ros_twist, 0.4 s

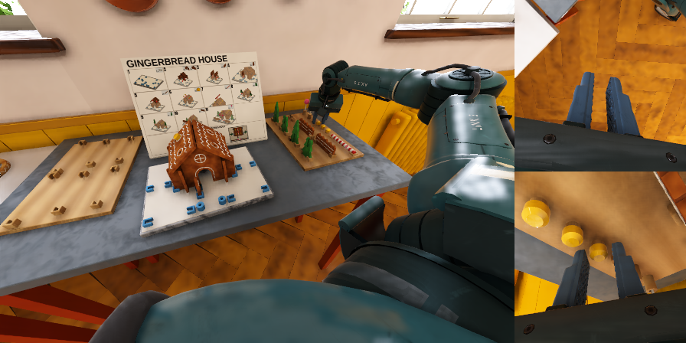R 528 -618 34, 29 -27 -92, 69 73 0, 26. L 348 390 291, 0 1 -100, -94 -35 0, 15. Base. Head -32 43. Camera 100 -44 364, 62 -39 -68, -53 -85 0

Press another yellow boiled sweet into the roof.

right_twist: {linear: {x: 0.000, y: 0.000, z: 0.000}, angular: {x: 0.00, y: 0.00, z: 0.00}}
right_gripper: {position: 0.013}
left_twist: {linear: {x: 0.000, y: 0.000, z: 0.000}, angular: {x: 0.00, y: 0.00, z: 0.00}}
left_gripper: {position: 0.015}
cmd_vel: {linear: {x: 0.000, y: 0.000}, angular: {z: 0.000}}
head: {pan: 0.00, tilt: 0.00}
